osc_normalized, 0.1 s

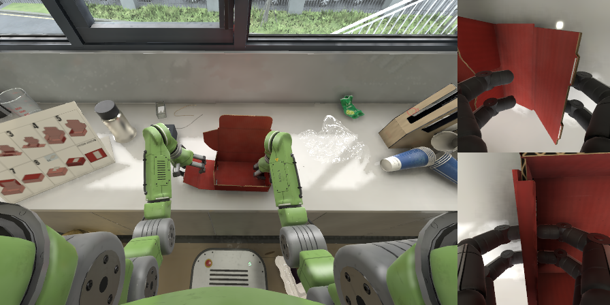R 468 -160 10, 1 0 -100, 2 100 0, 5, tips 18 -11 128, 18 10 126, -18 10 127, -18 -11 128. L 472 152 48, 0 -37 -93, 1 93 -37, 46, tips 19 31 130, 18 -31 130, -18 -31 130, -18 31 130. Base. Head 1 56. Camera 100 2 745, 56 1 -83, 2 -100 0

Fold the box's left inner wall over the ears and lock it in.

[0.000, 0.000, 0.000, 0.000, 0.000, 0.000, 1.00, 0.000, 0.000, 0.000, 0.000, 0.000, 0.000, 0.000, 0.000, 0.000, 0.000, 0.000, 0.000, -0.001, -0.092, 0.106, -0.023, -0.004, 0.002, 0.27, 0.000, 0.000, 0.000, 0.000, 0.000, 0.000, 0.000, 0.000, 0.000, 0.000, 0.000, 0.000, 0.000, 0.000, 0.000, 0.000, 0.000]
